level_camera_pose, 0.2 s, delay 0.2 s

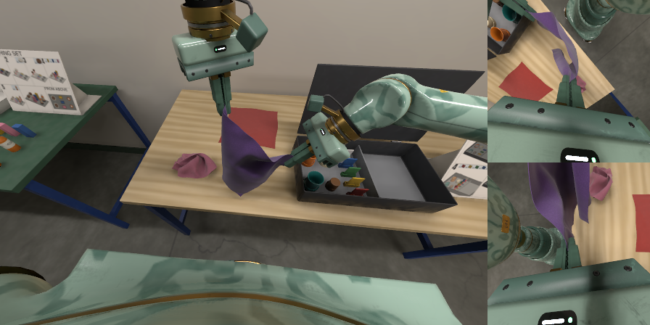R 117 337 239, -61 79 -5, -7 1 100, 2. L -41 204 277, 3 100 -7, -89 0 -46, 2. Base. Head 5 55. Camera 605, 0 82 57, 100 0 0
R529584310439579495493501600002 L490551319503600493411500454002 B500500500 E500500

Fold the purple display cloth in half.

R532580310452588498498501600000 L486554319503600495425499434000
